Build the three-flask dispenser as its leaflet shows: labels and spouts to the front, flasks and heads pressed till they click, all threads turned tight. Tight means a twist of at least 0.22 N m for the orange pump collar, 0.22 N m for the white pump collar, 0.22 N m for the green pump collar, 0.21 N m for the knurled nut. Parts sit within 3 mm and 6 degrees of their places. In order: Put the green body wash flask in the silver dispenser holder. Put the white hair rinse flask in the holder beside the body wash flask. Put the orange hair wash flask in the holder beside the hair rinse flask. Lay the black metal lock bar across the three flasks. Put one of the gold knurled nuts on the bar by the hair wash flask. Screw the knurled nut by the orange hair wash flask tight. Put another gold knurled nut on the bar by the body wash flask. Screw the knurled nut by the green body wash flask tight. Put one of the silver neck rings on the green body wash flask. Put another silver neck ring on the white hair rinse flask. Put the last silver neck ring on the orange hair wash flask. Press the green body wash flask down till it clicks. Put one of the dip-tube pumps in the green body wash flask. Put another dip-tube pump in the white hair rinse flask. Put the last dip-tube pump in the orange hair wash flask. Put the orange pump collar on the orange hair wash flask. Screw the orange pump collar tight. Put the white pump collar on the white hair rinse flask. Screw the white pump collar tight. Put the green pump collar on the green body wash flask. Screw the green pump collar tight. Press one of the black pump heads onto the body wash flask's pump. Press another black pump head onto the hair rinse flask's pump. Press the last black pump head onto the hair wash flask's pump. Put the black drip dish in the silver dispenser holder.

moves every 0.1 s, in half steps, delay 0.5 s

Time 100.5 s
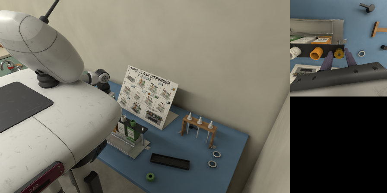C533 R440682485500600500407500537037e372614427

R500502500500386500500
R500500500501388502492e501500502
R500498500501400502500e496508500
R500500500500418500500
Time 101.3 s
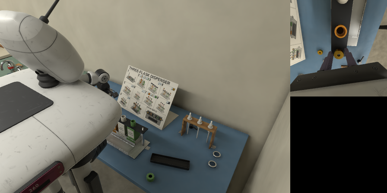C533 R440682485500600500477500403037e372614427

hold
hold
R500500500500510500492
R500500500500522500500
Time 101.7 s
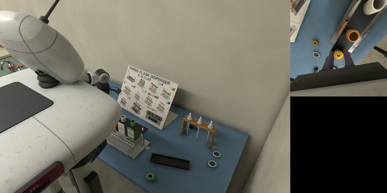C533 R440682485500600500516500401029e372613427

R500500500500548500500
R500500500500572500500
R500500500500594500500
R500500500500606500500
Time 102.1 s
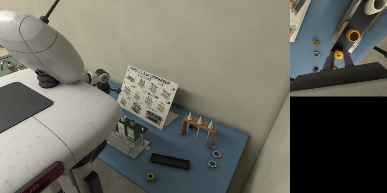C533 R440682485500600500516500401027e372613427

R500500500499614498500e492538506
R501500502499614498500
R501500502499614498500
R501500502499616498500
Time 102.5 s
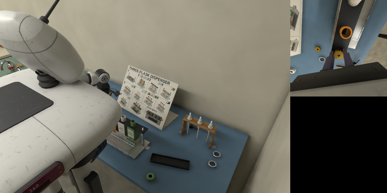C533 R440682485500600500477500403027e371616427

R503500503497616499500
R503500503497614499500
R503500503499614498500
R503500503499616498500e499532507
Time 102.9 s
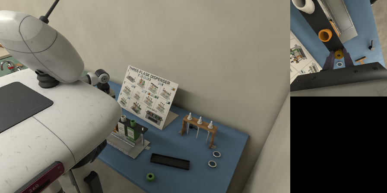C533 R440682484500600500420500439027e370622428

R505500502499616498500
R505500502499616498500
R505500502499616498500
R507500501497616499500
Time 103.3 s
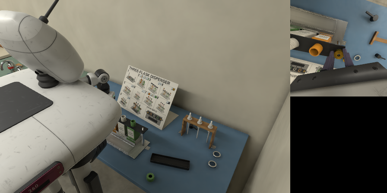C533 R439682484499600500403500525027e369627429

R507500501497614499500
R507500501497614497500
R506500499497616497500
R506500499497616499500e503492503
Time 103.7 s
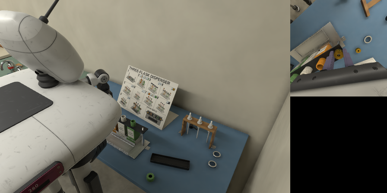C533 R439682484499600501452499588027e369632430

R506500499497616499500
R506500499496614500500
R505500498496616500500
R505500498497616499500
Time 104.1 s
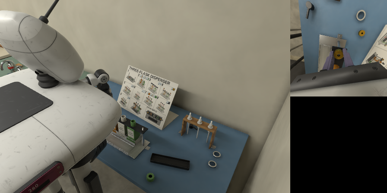C533 R439682485499600501520499598027e369636431

R505500498498616501500e502500504
R505500498498610501500e502472499
R500500500500482500500e500500500
hold
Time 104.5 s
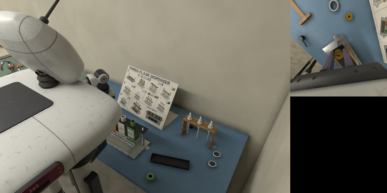C533 R439682485500600501585500553027e369636431

hold
hold
hold
R500500500500508500500
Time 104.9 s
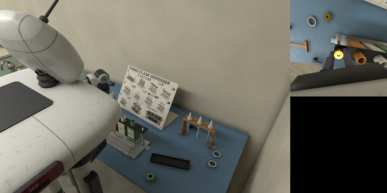C533 R439682485500600501597500475028e369636431

R500500500500516500500
R500500500500516500500
hold
hold
R500500500500504500513
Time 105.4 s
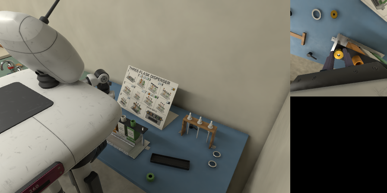C533 R439682485500600501600500503027e369638431

hold
hold
hold
hold
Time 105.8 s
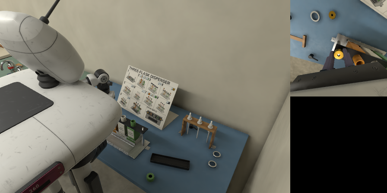C533 R439682485500600501600500496027e369638431

hold
R500478500e501470497
R499460503500498500500e502446495
R501458517500488500500e508448503
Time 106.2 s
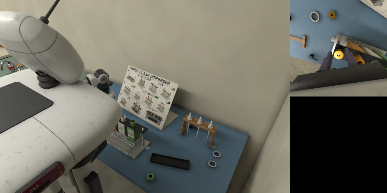C533 R439682485500600501600500495040e369638431

R503478536500474500508
R505512555500458500500
R506540567500444500500
R504558573500438500500
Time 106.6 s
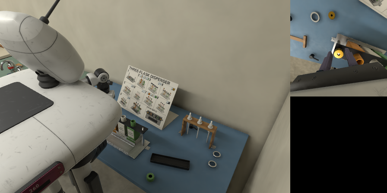C533 R439680485500600501600500494040e369637431

R503562571500436500500
R504566568501436502500
R505570564503436501500
R505576555502436499500
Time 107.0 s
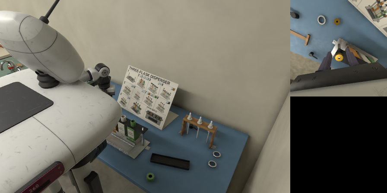C533 R440678493500600500599500516048e372630434

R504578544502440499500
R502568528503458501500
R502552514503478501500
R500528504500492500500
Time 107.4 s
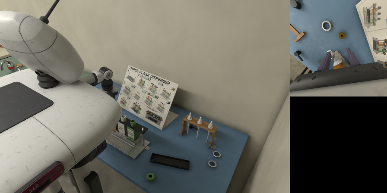C533 R440689506500600500585500553048e378634442

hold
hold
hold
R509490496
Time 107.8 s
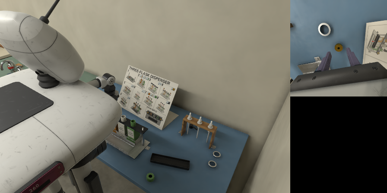C533 R441705515499600500557500582048e382640447

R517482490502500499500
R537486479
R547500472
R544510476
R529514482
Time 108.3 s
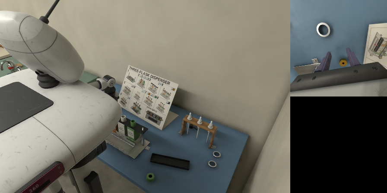C533 R441707516500600500555500584048e383642448

R514510492
hold
hold
hold
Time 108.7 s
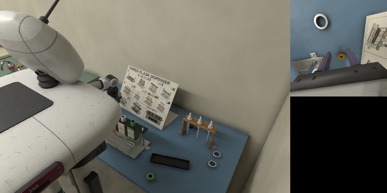C533 R447705512500600501555499584048e384641449

R507512497
R513524494
R513532494
R505530498
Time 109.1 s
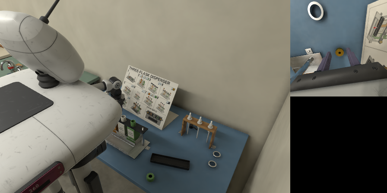C533 R451707510500600501555500584048e385642450

R502520499
hold
hold
hold
R500500500500500500460
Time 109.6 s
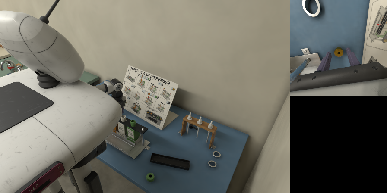C533 R453710509500600500555500584048e386644450

R500500500500500500460
R500500500500500500460
R500500500500500500460
R500500500500500500470
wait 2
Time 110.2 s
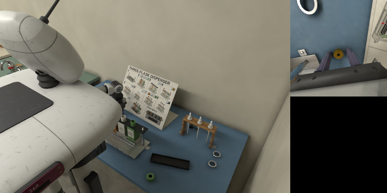C533 R453714509500600500555500584048e386645451

hold
R500476500500492500500
R501448497500480500500
R507420486500450500500
R516408473500422500500e495456494
R527406457500408500500e498456495
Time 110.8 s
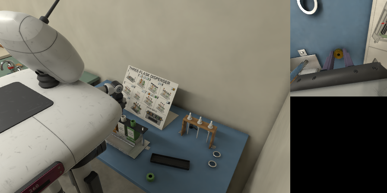C533 R453714509500600500555500584027e386645451

R536414444500404500500
R542428433500404500500
R547440424500402500500
R551448418500402500500
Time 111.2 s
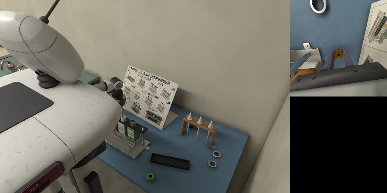C533 R454705508500600501540499591027e385640450

R554454414500404500500
R555462412500404500500
R555468412500402500500
R556472411500402500500e531452506
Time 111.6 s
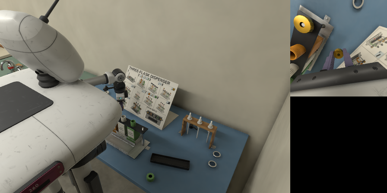C533 R461687497500600501476499597027e385631449

R558472410499404498500e534470513
R556472409499404498500e537494523
R556474411500404500500e545490528
R555490412500404500500e553494531
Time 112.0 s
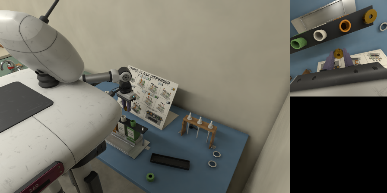C533 R470678483500600501426499567027e388620449

R553506417500408500500e554498533
R537528442499432498500e543522531
R519538469499460498500e525524522
R506530489e509518511
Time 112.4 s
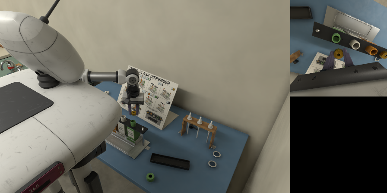C533 R484671462500600500400500496027e395613451

R501512497500496500500
R500500500
hold
R500500500
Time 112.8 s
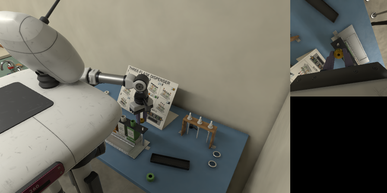C533 R493671447499600500417500444027e405613457

R500510500
R500520500
R500526500
R500524500
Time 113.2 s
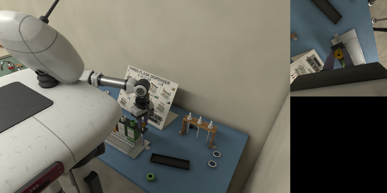C533 R495676445500600500424500435027e406615459

R500514500
hold
hold
R500502500500508500500
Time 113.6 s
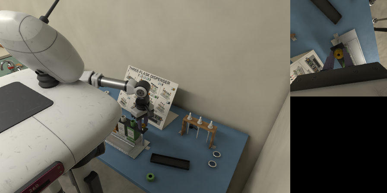C533 R495679445500600500424500435027e406616459

R500502500500520500500
R500502500500546500500
R501502502498572501500
R501502502498594501500e503538512
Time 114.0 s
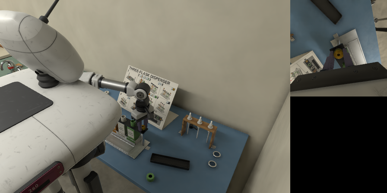C533 R495681445500600500424500435027e406617460

R501502502498606501500
R501502502498612501500
R501502502498612501500
R501502502498612501500
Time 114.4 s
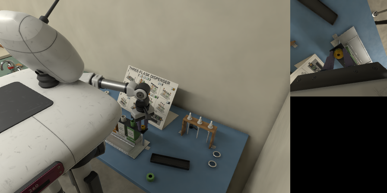C533 R495681445500600500412500453027e406618460

R501502502498612501500e509540509
R503502501498612501500
R503502501498612501500
R501502502498612501500
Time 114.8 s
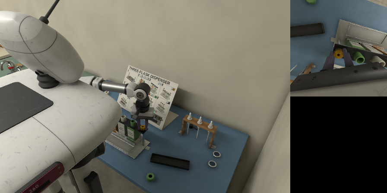C533 R495681445500600500401500514027e407625462

R501502502500612500500e499496498
R501502502500614500500
R503502501498614501500
R503502501498612501500e501504502
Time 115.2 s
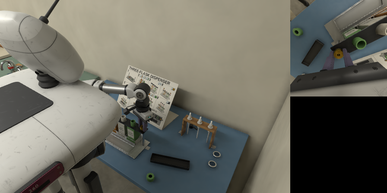C533 R494681445500600500448500585027e407632464

R503502501500612500500e499488498
R503502501500612500500
R503502501498612501500
R503502501498612501500e501506502
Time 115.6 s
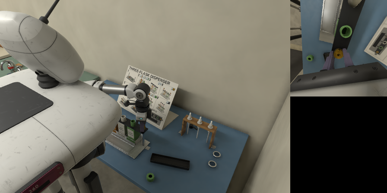C533 R494681445500600501513499599027e407634464

R503502501498612501500e497490499
R503502501498612501500
R503502501498612501500
R503502501498614501500e504494500
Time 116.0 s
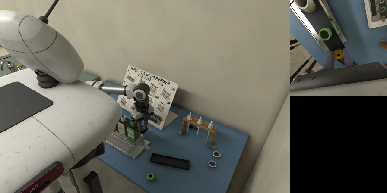C533 R494681445501600501585499553027e407635464

R503502501500614500500
R503502501500612500500
R503502501500610500500
R503502501500600500500
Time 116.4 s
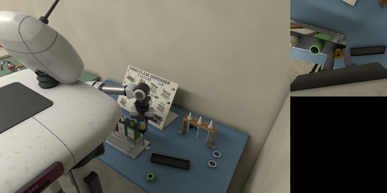C533 R494681445501600500598499478027e407636464

R503502501500582500511
R503502501500542500500
R503502501500500500500
R503502501500458500500
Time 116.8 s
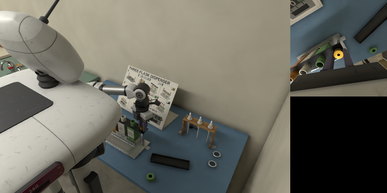C533 R494681445501600500554499416027e407637464

R503502501500430500500
R500500500500408500500
R498498501500396500500
R500500500500390500500
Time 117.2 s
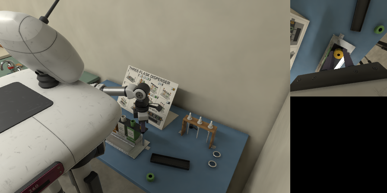C533 R494681445501600500512500401027e408641465

R500500500500390500500
R500500500500390500500e494458492
R498500501500390500500
R500500500500390500500
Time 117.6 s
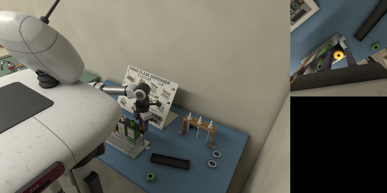C533 R495682445501600500560499420038e408638464

R500500500500390500500
R500498500502390499500
R500498500502390499500
R499500498500390500500
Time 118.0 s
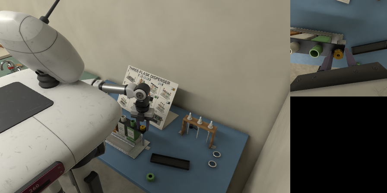C533 R495682445501600500597499475038e407631463

R500500500500390500500
R500500500500390500500
R500500500500390500500e502472490
R498500501500390500500e499498498
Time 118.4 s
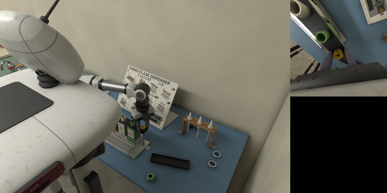C533 R495681445501600501581499558038e406623461

R498500501502390499500e499498498
R500500500502390499500e499508503
R500500500502390499500e504502500
R502500499500390500500e502496499
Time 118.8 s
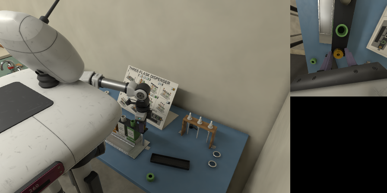C533 R495681445500600501527499596038e407615459

R500500500500390500500e500500500
R500500500500390500500e501494497
R500500500500390500500e500500500
R500498500501388502500e498498501
